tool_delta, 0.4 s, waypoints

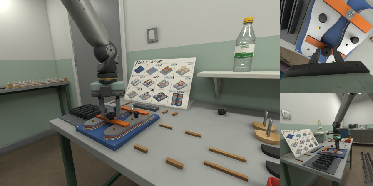R -114 178 450, 0 100 0, 100 0 -1, 44. Base. Camera 222, -1 22 98, 100 3 0

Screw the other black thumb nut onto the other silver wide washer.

R500501498501500501504 B500500500
